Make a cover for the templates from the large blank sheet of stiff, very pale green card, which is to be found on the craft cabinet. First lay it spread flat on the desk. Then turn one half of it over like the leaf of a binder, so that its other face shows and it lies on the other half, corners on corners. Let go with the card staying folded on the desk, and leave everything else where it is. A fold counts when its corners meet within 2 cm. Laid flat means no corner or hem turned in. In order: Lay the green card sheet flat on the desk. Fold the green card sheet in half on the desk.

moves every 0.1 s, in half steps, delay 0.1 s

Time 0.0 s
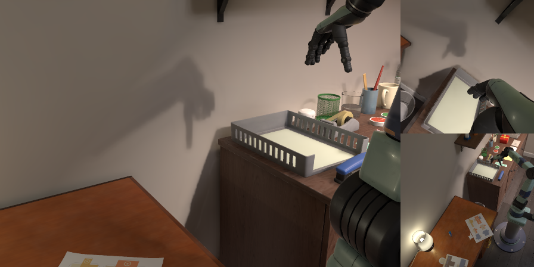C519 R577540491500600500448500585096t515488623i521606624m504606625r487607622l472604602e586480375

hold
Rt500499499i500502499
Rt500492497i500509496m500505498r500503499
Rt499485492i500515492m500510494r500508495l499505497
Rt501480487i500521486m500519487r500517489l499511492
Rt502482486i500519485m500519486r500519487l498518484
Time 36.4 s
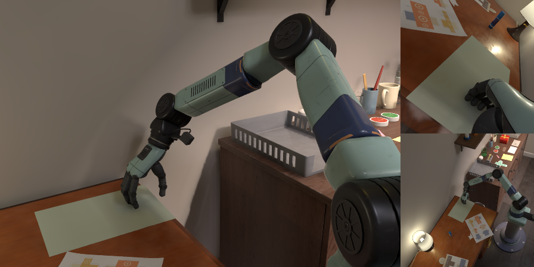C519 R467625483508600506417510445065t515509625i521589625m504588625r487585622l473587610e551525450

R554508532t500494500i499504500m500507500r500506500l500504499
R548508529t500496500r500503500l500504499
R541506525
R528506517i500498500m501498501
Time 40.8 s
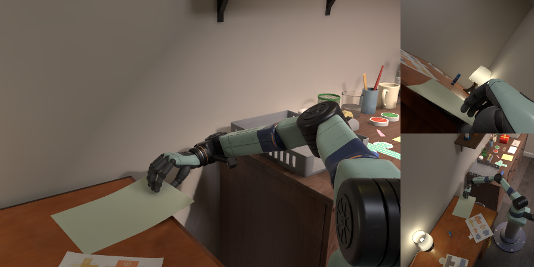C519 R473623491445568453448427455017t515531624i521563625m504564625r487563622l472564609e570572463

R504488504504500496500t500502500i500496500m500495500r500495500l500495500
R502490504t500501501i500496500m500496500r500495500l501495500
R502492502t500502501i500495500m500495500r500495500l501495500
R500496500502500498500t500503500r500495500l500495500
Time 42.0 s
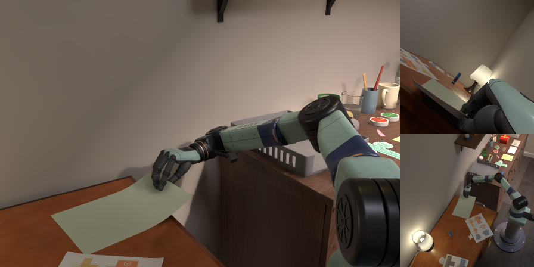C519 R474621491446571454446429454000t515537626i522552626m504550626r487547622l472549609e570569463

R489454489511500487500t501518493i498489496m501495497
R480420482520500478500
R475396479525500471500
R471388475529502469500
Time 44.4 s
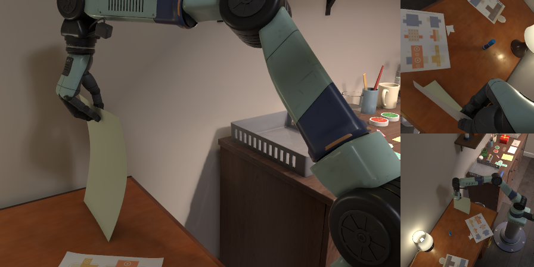C519 R442562465537588531433548443000t514537625i520551626m504550626r487547622l472549609e524506424

hold
hold
hold
R487508495504508496500
R473516493505514491500t502516495m500496498
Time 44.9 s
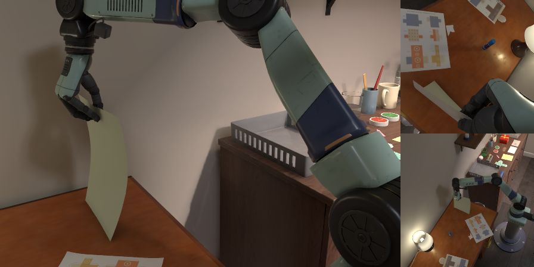C519 R442563464537588531433548443000t514537625i520551626m504550626r487547622l472549609e524506424

R460524486508520485500i500491497
R456526487512520479500t502515495
R458532487515518474500
R460536486519514472500i499492497
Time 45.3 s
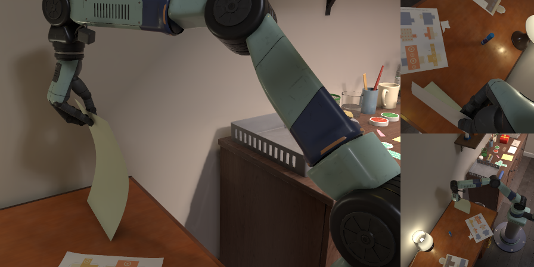C519 R438565463545584531432554451000t515537625i521551626m504550626r487547622l472549609e517510422

R464540488519512470500
R468544488519510470500
R477548489519508470500t501514495
R483550490517504474500t501514496
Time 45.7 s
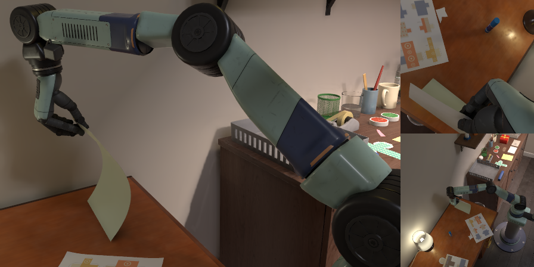C519 R432571461560573534439569461000t515537625i521550626m504550626r487547622l472549609e503519418

R487550491515502476500
R491548495512500481500
R494536497508500485500
hold
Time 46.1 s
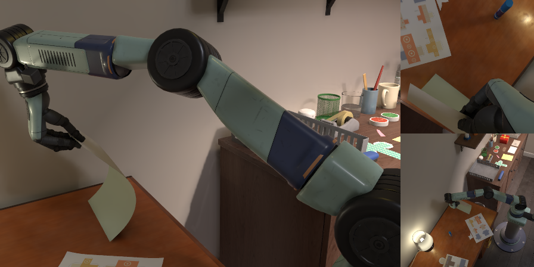C519 R430578460570561538448580469000t515537626i521550626m504550626r487547622l472549609e494528415

R498508498
hold
R500502500
hold
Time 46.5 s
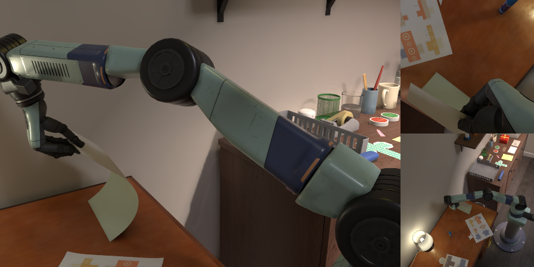C519 R430580460572557540451582471000t515537626i521550626m504550626r487547622l472549609e492530414

R500508500t501513496i499494498m500498499r500501500l500501500
R502522500500504502500t501507497i500502500m500502499r500505500l499505500
R502536500500506502500t500497499i500510501m500510500r500512500l499512501
R502544500500506504500t500494499i500510500m500510500r500514500l500515501
R498544498499504506500i500512500m500510500r500512500l501510500
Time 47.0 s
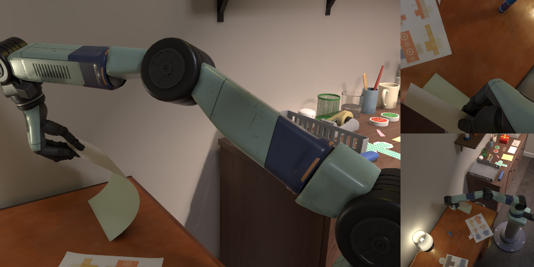C519 R430583460572557539450582471000t515537625i521551626m504553625r487552622l471554610e493530415

R498542496497500508500t500492500i500511498m500509500r500508499l501509499
R496538496495500513500t501494500i500509499m500507500r500507500l501506499e520488520
R494536497494498517500t501493500i500508500m500508500r500508500l500508500
R494530497490500519500t500492500i500508500m500508500r500509500l500508500
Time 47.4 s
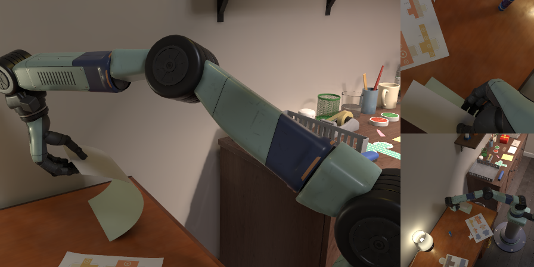C519 R430590459570560537447580471021t515529625i521565625m504565625r487565621l472567609e494529416

R491526495489500523500t500493500i500507500m500507500r500507500l500507500
R494520497490500519500t500495500
R496512498493500513500
hold
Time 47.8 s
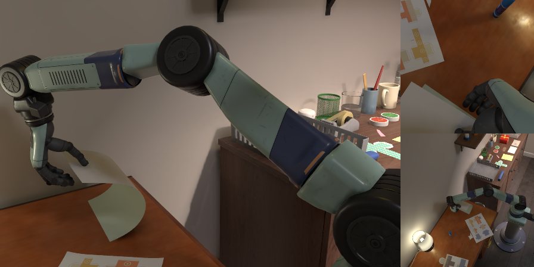C519 R428595459563570534439572467038t515521625i521573625m504574625r487574622l472576609e499526420

hold
hold
hold
R500502500493500513500r500501500l500501500
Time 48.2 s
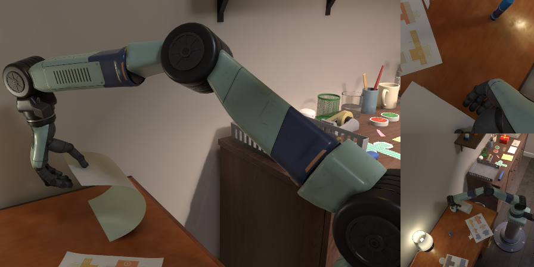C519 R428595459561572533437570466039t515520625i521574625m504574625r487574622l472576609e500526421

R500500502485500526500t500499500i500501500m500501500
R502500502480500538500
R502498502477500543500
R502498502477500543500
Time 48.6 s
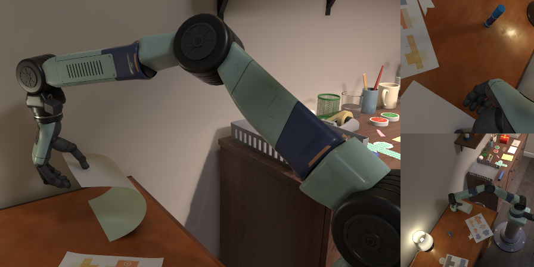C519 R428596459551581528429558462041t515519625i521575625m504575625r487575622l472577609e505522424

R502498502477500543500r500501500l500501500
R504498504477502543500
R506498503477502543500
R509498505477500543500
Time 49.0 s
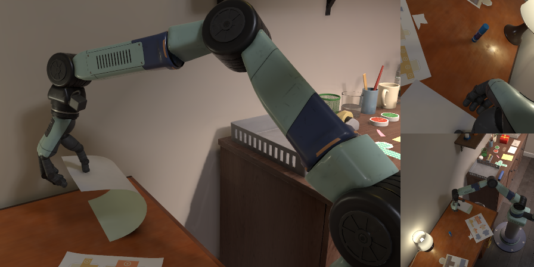C519 R427596459531594517417535456041t515519625i521575625m504575625r487576622l472578609e517517430

R511498505477500543500
R511498507477500543500
R513500507477500543500
R513500509477500543500
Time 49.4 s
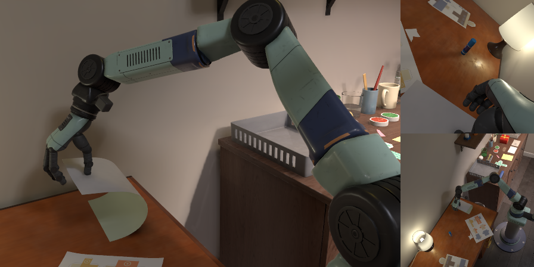C519 R428596459508600505412510453041t515519625i521575625m504575625r487576622l472578609e530517438

R515500508477500541500r500499500
R517500510477500541500
R517502508477500541500t500501500r500495500l500495500
R519504510477500543500t500504500i500498500m500499500r500494500l500494500
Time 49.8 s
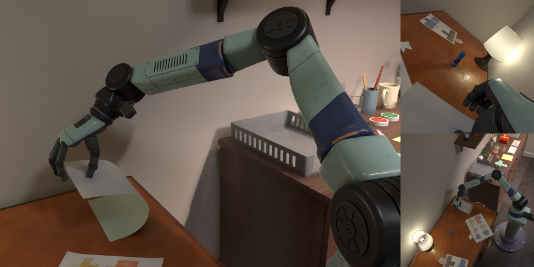C519 R429596460486599493413484453041t515519624i521575625m504575625r487575622l472578609e543522446

R519504510477500543500t500505500i500495500m500495500r500496500l500496500
R519506512478500539500t500503500i500498500m500499500r500497500l500497500
R517506512482500532500t500503500i500498500m500498500r500497500l500497500
R515506510488500521500t500504500i500495500m500495500r500497500l500496500
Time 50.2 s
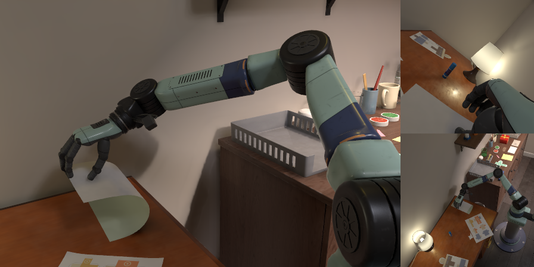C519 R431597461464592481419460457034t515523624i521572625m504572625r487570622l472572609e556533455

R513508509493500513500t500505500m500490500r500495500l500495500
R511508505497500506500t500505500i500495500m500495500r500495500l500495500
R511508505t500505500i500495500m500494500r500495500l500494500
R508508503500500498500t500504500i500495500m500495500r500495500l501494500
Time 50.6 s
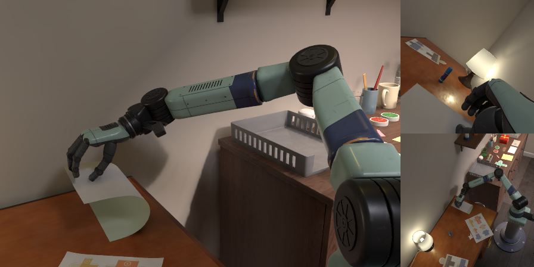C519 R433597462457588478423452458022t515528624i521566625m504565625r487564622l472566609e561541458

R506506503503500494500t500504500i500495500r500495500
R502504502506500485500t500504500i500495500m500495500
R500502500512500481500t500501500i500499500m500499500r500495500l500496500
R500500500510500483500t500503499i500498499m500498499r500495500l500495500
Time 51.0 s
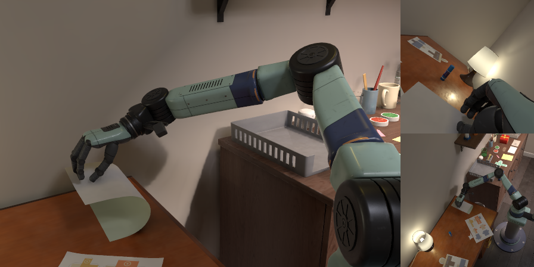C519 R434599462461590479421456458011t515533624i521560626m504559626r487559622l473561609e561540458

Rt500502500i500498500m500499500r501500500l499500500
Rt500503500i500498500m500498500r500497500l500497500
R500500500t500501500r500498500
Rt500499500r500501500l500501500
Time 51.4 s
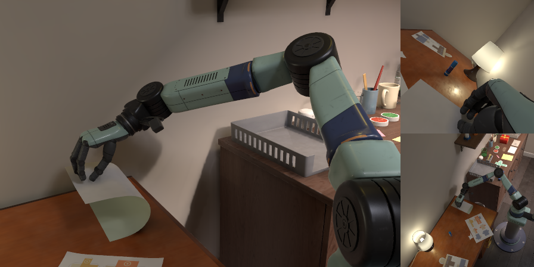C519 R434599462466593482418462456007t515536624i521558625m504558625r487555622l472558610e558535455

Rt499499500m500501500r500504500l500504500
hold
R498500498503500492500
R496502498510500479500
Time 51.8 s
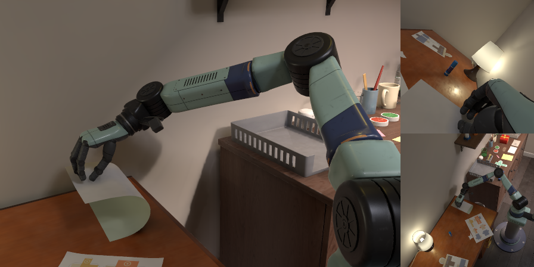C519 R434599462467593482418462456008t515535624i521558625m504558625r487558622l472560610e558534455

R494502497518500468500
R491502495522500459500
R491500495523500457500
R491498495523500457500
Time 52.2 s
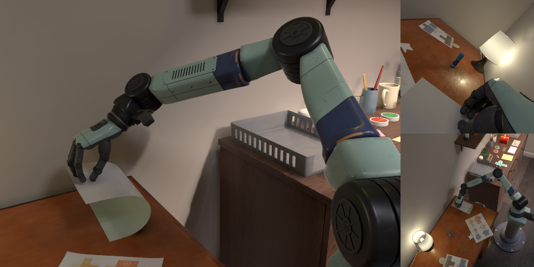C519 R434599462480597489414477454008t515535624i521558625m504558625r487558622l472561610e551527451

R494498497525500457500
R494496499525500457500
R496496498523500457500t500499500i500501500m500501500r500502500l500502500
R498496500522500461500
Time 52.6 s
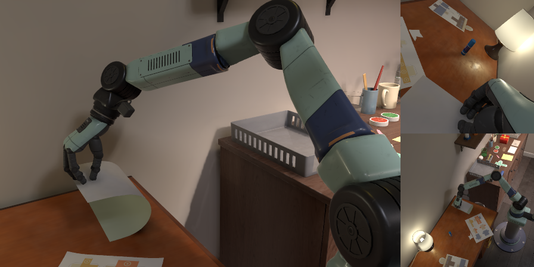C519 R434599462503600501412503453008t515535624i521558625m504558625r487558622l472561610e539518442

R502496502518500468500t500495500i500504500m500505500r500505500l500504500
R506496503514500478500i500504500
R511496505t500493500i500507500m500507500r500507500l500507500
R513498507502500498500
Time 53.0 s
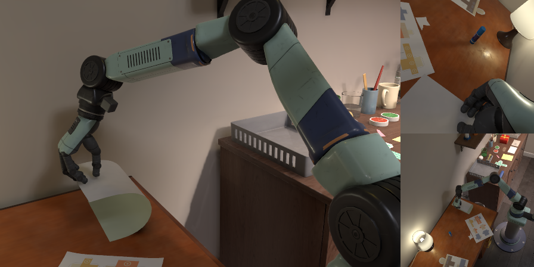C519 R435598463523597512415526454016t515531624i521562625m504563625r487563622l472565610e529515436

R515498508498500502500t500492500i500508500m500508500r500507500l500508500
R515498510496500504500r500505500
R515498510497500506500t501492500i500508500m500508500r500508500l500508500
R515500510497500506500
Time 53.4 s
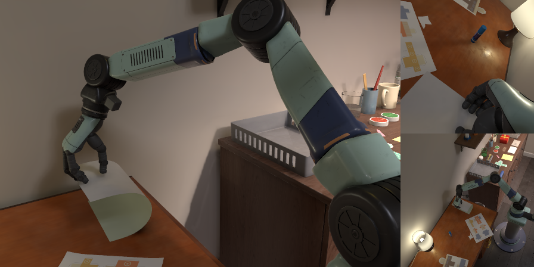C519 R437598464522597512415525454032t514523624i521570625m504571625r487571622l472573610e531514436

R517500508497500508500t500492500i500508500m500508500r500508500l501508500
R517502510495500509500t500494500
R519504512493500511500t500492500i500508500m500508500r500508500l500507499e538506520
R521506512491500513500t500494500e543510525
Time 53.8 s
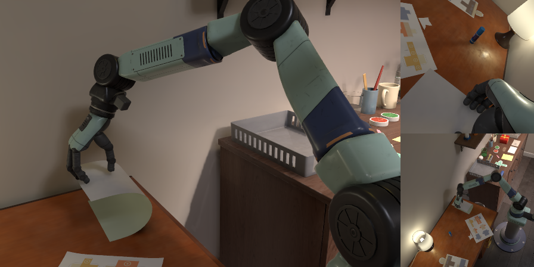C519 R440598465518598510414520454048t515515624i521578625m504579625r487579622l473582610e534514437

R523508511492500515500t500492500i500508500m500508500r500508500l500505500
R524510513492500517500
R524512513492500517500t500492500i500508500m500508500r500507500l501504500
R524512513490500517500l501503499
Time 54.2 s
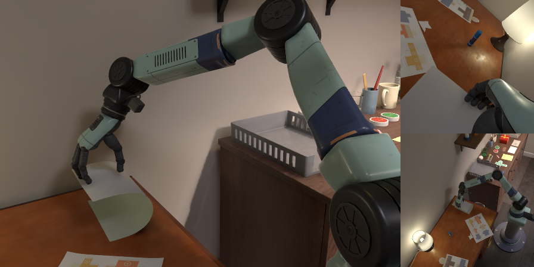C519 R443599467510599506412511453064t515507624i521587625m504587625r487588622l472588609e541515441

R519510510491500513500l500505499
hold
R504504504
hold
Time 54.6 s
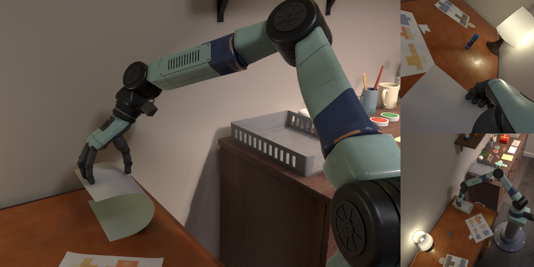C519 R445601469503600502412503453074t515503624i521591625m504591625r487591622l473592608e547517444

Rl500501500
hold
R502502500
R508510503
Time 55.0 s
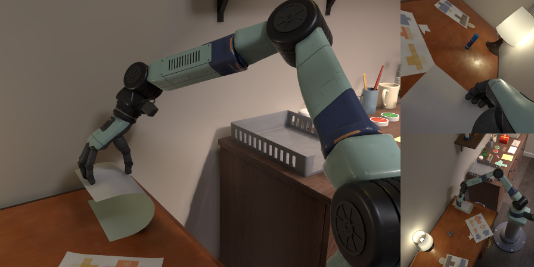C519 R445601469503600501412503453074t515502624i521591625m504591625r487591622l472594608e548518444

R515520506502500498500m500499500
R519528508504500496500
R519532508505500491500
R517534506507500489500
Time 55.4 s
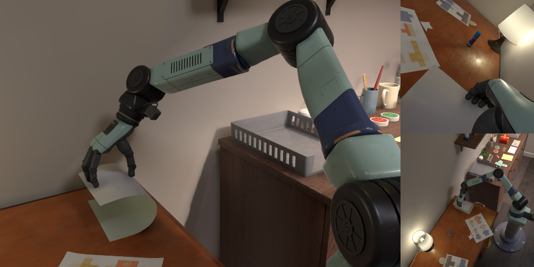C519 R447603469504600502412504453074t515502624i521591625m504591625r487591622l472593608e548518445

R513534505507500487500
R508536503508500485500
R504536502508500483500
R500538498508500483500
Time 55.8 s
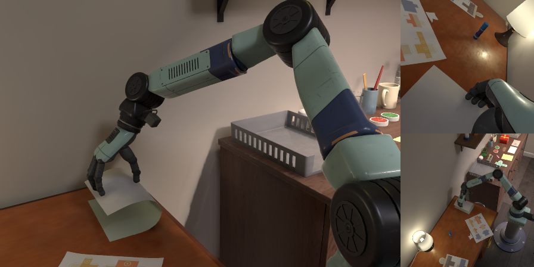C519 R450609471511599506413512453074t515502624i521591625m504591625r487591622l472593608e546518444

R498540498508500485500
R498542498505500491500t500501500
R500546500502500498500
R502546502497500506500
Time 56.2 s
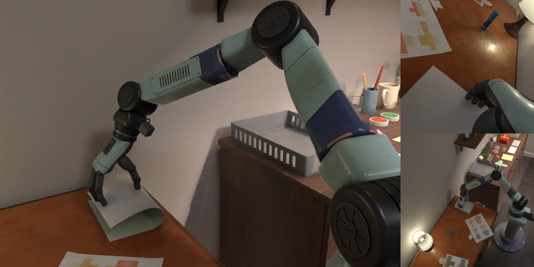C519 R450616470518598510414521454074t515502624i521591625m504591625r487591622l472593608e541519443

R504548504493500513500
R506546503490500519500t501501500
R504540502487500524500
R504528502490500519500
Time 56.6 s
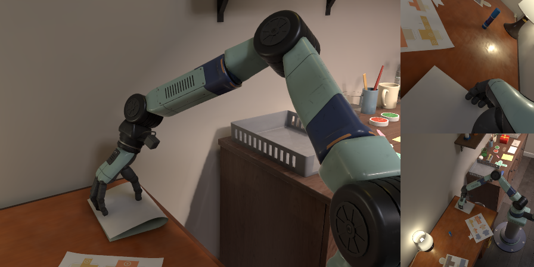C519 R450623471512599506413513453073t515503624i521591625m504591625r487591622l472593608e542523447

R502516502493500513500t501501501
hold
Rm501501500
hold
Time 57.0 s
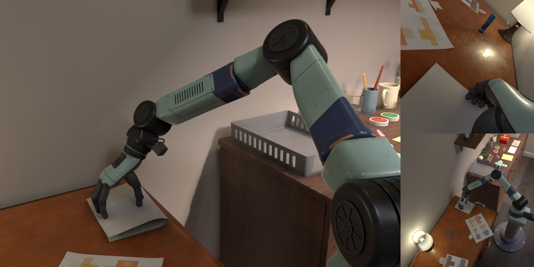C519 R450625471504600503412505453073t515502625i521591625m504590625r487591622l472593608e547528451

Rt499500500i500499500m500500501r500496500l500496501
R500500498507502495500t499500500r500497500l500497501
R499492494519502486500i500500501m500501501r500499500l500499500
R499486492532502478500t500498499i500502500m500503500r500504500l500504499
R499482490539502473500i500503500m500503500r500505500
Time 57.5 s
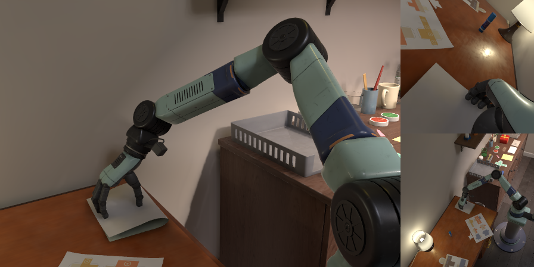C519 R450625471506600505412508453073t515502625i521591625m504590625r487589622l472590609e547526450

R499480490537504476500t500494500i500506500m500506500r500507500l500505498
R501480492532510480500t500494500i500505500l500504498
R507484493521520488500t500493500i501508499m500506500r500507500l500506497
R511490491511530495500t500497500i501507499
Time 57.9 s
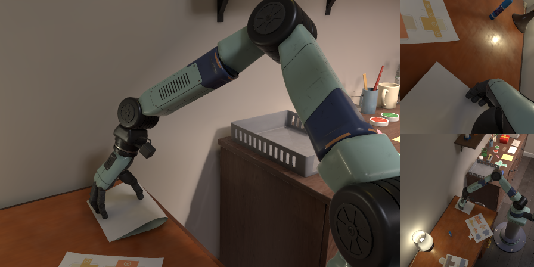C519 R451622470519595524413528459084t515497624i521596626m504596625r487596622l472596607e538515439

R517496490504538502500t500494500i501510498m500507500r500507499l500505498
R517498488501542506500i500508498
R521502488499544508500t500494499i500508497m500507500r500507499l500505497
R519502486497542512500i499502499m500505499
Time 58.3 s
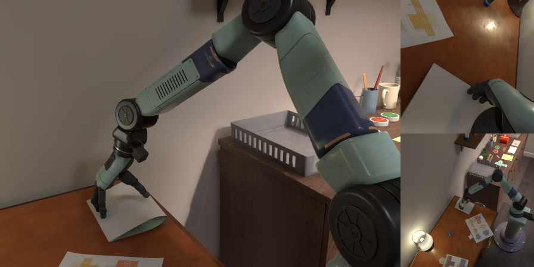C519 R453621469525594524408530476096t515491624i522607624m504603625r487603621l472602604e535508432

R519508488496536519500t501497499m500505499r500504499l500504498
R517512490495526527500i500498501m500504499
R515518494494516533500
R514522496492508537500m500501499
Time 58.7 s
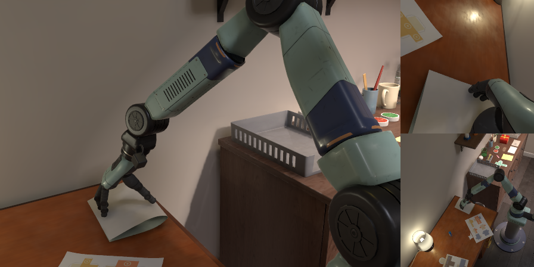C519 R456622466521596518402522496096t515487623i521609623m504609624r487608621l472606601e537504429

R512524501492504539500i500499500
R508524501492502537500m500499500
R506522501493500531500
R504520502495500525500m500498501
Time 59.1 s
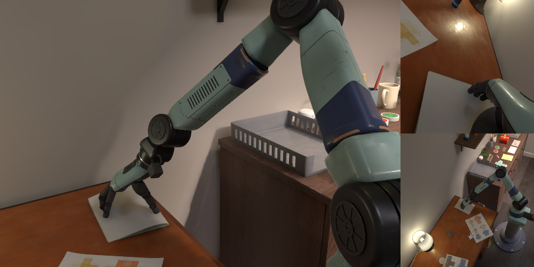C519 R457625466502599514400502499096t515486622i521607623m504610624r487609620l472605602e550509438

R502514502496500517500
R502514502497498506500
R502512504499496494500
R498504504504494481500t502503501
